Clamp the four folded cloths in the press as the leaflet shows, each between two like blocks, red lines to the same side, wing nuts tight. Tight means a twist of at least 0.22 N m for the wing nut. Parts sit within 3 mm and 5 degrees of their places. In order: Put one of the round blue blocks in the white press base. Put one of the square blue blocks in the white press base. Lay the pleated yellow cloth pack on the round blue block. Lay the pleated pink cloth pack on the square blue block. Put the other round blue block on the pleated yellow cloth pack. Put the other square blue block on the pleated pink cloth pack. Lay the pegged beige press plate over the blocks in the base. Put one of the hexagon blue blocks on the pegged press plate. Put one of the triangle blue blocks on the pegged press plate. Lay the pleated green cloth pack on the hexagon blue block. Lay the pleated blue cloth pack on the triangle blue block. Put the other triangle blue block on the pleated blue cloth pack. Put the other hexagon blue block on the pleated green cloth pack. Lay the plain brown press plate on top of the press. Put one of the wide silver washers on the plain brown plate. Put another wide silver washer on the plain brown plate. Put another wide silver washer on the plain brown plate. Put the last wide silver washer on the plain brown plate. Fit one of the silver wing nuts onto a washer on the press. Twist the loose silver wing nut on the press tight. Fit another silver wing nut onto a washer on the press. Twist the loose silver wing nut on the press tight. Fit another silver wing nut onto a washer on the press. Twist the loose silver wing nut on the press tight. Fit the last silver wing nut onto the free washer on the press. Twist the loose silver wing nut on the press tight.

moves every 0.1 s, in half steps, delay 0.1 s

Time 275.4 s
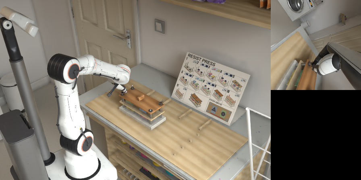C534 R467759635535586538437491577000t522556676i524575678m509564589r486561580l469560573e421650514

R504500501
hold
R502502500
hold
hold
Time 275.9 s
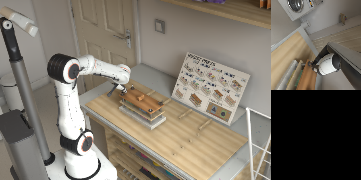C534 R467759635535586538437491577000t522556676i524575678m509564589r486561580l469560573e421650514

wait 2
R500500500
hold
R502500500
hold
Rt501507498i500494498
Rt500501500i500499500
Rt500499500i500501500
Rt500499500i500501500
Rt500498500i500502500
Rt500498500i500503500
R500498498t500492500i499509500m500498504r500498503l501498503
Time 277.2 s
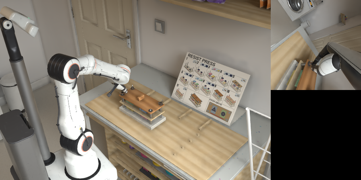C534 R467759635535586538437491577000t522553677i524578678m509564589r486561580l469560573e421650514

Rt500488500i498514500m500496506r500496505l500498504
Rt500484500i498517500m500499509r500495506l501497508
Rt500486500i499514500m500500506r500499508l501499505
Rm499500504r500500506l501500504
